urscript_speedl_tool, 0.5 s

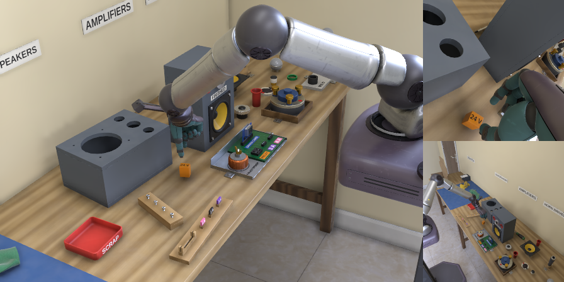R -106 793 1299, -1 100 0, 16 0 99, 19, tips 15 23 124, 15 71 126, 6 43 74, -10 40 66, -21 39 59. Base. Camera 1691, -2 51 86, 100 3 0

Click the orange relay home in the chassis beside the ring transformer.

speedl(in_tool([-0.003, 0.002, 0.081, 0.00, 0.00, 0.00]), a=5)
rq_move(202)
set_thumb([0.000, 0.000, 0.000])
set_index([0.000, 0.000, 0.000])
set_middle([0.000, 0.000, 0.000])
set_ring([0.000, 0.000, 0.000])
set_little([0.000, 0.000, 0.000])
set_base([0.000, 0.000, 0.000])
